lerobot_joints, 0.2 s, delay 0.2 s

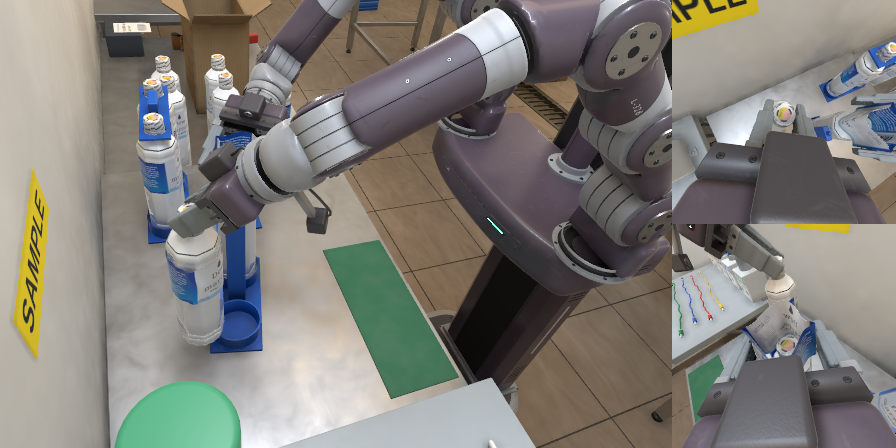R joints 7 28 22 95 -81 -59 37, 577 -62 259, 51 79 -34, 84 -54 0, 80. L joints -5 34 3 83 -132 -29 112, 654 59 295, 57 -41 -71, -59 -81 0, 30. Torso joints 680. Base. Camera 683 487 693, -34 -64 -69, -93 35 13
{"right_j1.pos": 7.1, "right_j2.pos": 28.4, "right_j3.pos": 21.6, "right_j4.pos": 94.9, "right_j5.pos": -80.7, "right_j6.pos": -59.1, "right_j7.pos": 36.8, "right_grip.pos": 85, "left_j1.pos": -4.8, "left_j2.pos": 34.3, "left_j3.pos": 2.6, "left_j4.pos": 82.7, "left_j5.pos": -131.5, "left_j6.pos": -28.8, "left_j7.pos": 111.8, "left_grip.pos": 32, "t1.pos": 679.7, "forward.pos": 0.0, "left.pos": 0.0, "turn_left.pos": 0.0}

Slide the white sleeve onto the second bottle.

{"right_j1.pos": 7.0, "right_j2.pos": 28.6, "right_j3.pos": 21.5, "right_j4.pos": 94.8, "right_j5.pos": -80.6, "right_j6.pos": -59.0, "right_j7.pos": 36.9, "right_grip.pos": 85, "left_j1.pos": -4.5, "left_j2.pos": 25.7, "left_j3.pos": 6.7, "left_j4.pos": 91.8, "left_j5.pos": -123.2, "left_j6.pos": -32.3, "left_j7.pos": 96.3, "left_grip.pos": 19, "t1.pos": 679.9, "forward.pos": 0.0, "left.pos": 0.0, "turn_left.pos": 0.0}
